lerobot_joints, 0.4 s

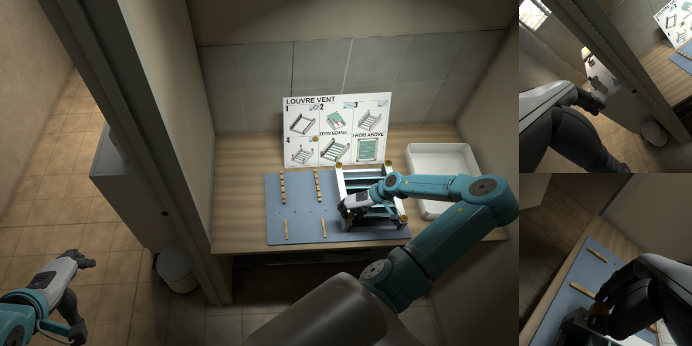R joints 40 118 -77 114 -23 26 93, 280 -490 127, 0 0 -100, 82 57 0, 18, tips 15 29 124, 22 62 125, 4 63 125. L joints 124 36 -48 79 95 -114 17, 434 217 600, 0 0 -100, -82 57 0, 96, tips 15 12 123, 21 -106 124, 4 -106 125. Torso joints 316. Base. Camera 73 108 1216, 43 -38 -82, -71 -70 -4
{"right_j1.pos": 39.7, "right_j2.pos": 117.6, "right_j3.pos": -76.7, "right_j4.pos": 114.3, "right_j5.pos": -23.2, "right_j6.pos": 26.2, "right_j7.pos": 92.8, "right_grip.pos": 19, "right_thumb_x.pos": 15.1, "right_thumb_y.pos": 28.9, "right_thumb_z.pos": 124.5, "right_index_x.pos": 21.5, "right_index_y.pos": 61.6, "right_index_z.pos": 125.5, "right_middle_x.pos": 4.3, "right_middle_y.pos": 62.6, "right_middle_z.pos": 124.9, "left_j1.pos": 124.3, "left_j2.pos": 36.5, "left_j3.pos": -47.7, "left_j4.pos": 79.4, "left_j5.pos": 95.0, "left_j6.pos": -114.4, "left_j7.pos": 17.5, "left_grip.pos": 100, "left_thumb_x.pos": 15.2, "left_thumb_y.pos": 12.0, "left_thumb_z.pos": 123.1, "left_index_x.pos": 21.2, "left_index_y.pos": -105.7, "left_index_z.pos": 124.2, "left_middle_x.pos": 4.1, "left_middle_y.pos": -106.2, "left_middle_z.pos": 125.3, "t1.pos": 316.4, "forward.pos": 0.0, "left.pos": 0.0, "turn_left.pos": 0.0}

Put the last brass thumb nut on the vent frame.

{"right_j1.pos": 40.6, "right_j2.pos": 114.6, "right_j3.pos": -79.9, "right_j4.pos": 112.7, "right_j5.pos": -22.6, "right_j6.pos": 24.2, "right_j7.pos": 90.1, "right_grip.pos": 4, "right_thumb_x.pos": 16.0, "right_thumb_y.pos": 41.2, "right_thumb_z.pos": 121.4, "right_index_x.pos": 20.9, "right_index_y.pos": 53.1, "right_index_z.pos": 122.9, "right_middle_x.pos": 4.4, "right_middle_y.pos": 59.0, "right_middle_z.pos": 123.6, "left_j1.pos": 124.3, "left_j2.pos": 36.5, "left_j3.pos": -47.7, "left_j4.pos": 79.4, "left_j5.pos": 95.0, "left_j6.pos": -114.4, "left_j7.pos": 17.5, "left_grip.pos": 100, "left_thumb_x.pos": 15.2, "left_thumb_y.pos": 12.0, "left_thumb_z.pos": 123.1, "left_index_x.pos": 21.2, "left_index_y.pos": -105.7, "left_index_z.pos": 124.2, "left_middle_x.pos": 4.1, "left_middle_y.pos": -106.2, "left_middle_z.pos": 125.3, "t1.pos": 316.4, "forward.pos": 0.0, "left.pos": 0.1, "turn_left.pos": 0.0}
